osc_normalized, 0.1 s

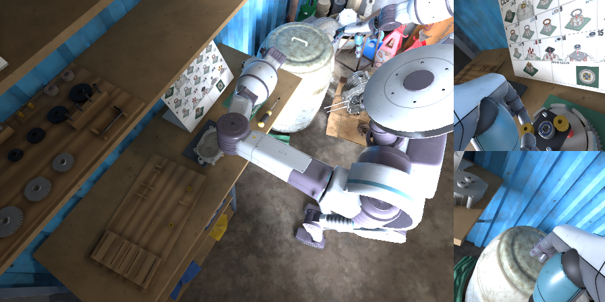R 299 -654 151, 0 0 -100, 94 -35 0, 119, tips 21 -14 152, 30 130 154, 6 130 155. L 657 -205 92, 0 1 -100, -65 -76 -1, 5, tips 24 -39 133, 27 -73 135, 9 -55 79. Base. Camera 324 556 1185, 23 -37 -90, -89 -44 -5

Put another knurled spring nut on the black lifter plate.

[0.000, 0.000, 0.000, 0.000, 0.000, 0.000, -1.00, 0.000, 0.000, 0.000, 0.000, 0.000, 0.000, 0.000, 0.000, 0.000, 0.000, 0.000, 0.000, 0.000, 0.000, 0.000, 1.00, 0.000, 0.006, 0.001, 0.000, 0.000, 0.000, 0.000, -0.003, -0.008, 0.000, 0.000, 0.000]
